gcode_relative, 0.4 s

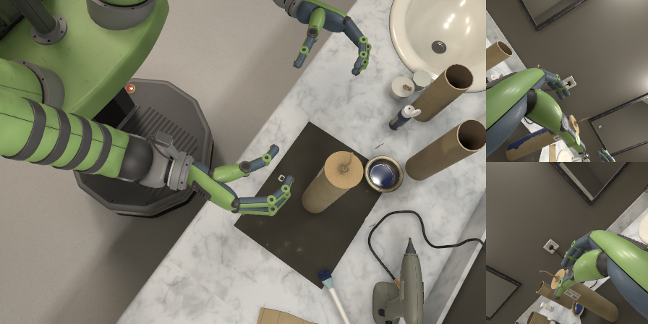R 647 -18 358, 51 84 -17, 85 -52 1, 45, tips 15 11 147, 23 71 144, 6 71 144. L 610 206 356, 50 -86 9, -86 -50 1, 94, tips 15 14 145, 23 -95 144, 6 -96 144. Camera 702 -199 994, -16 23 -96, 82 58 0

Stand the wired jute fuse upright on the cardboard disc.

M2
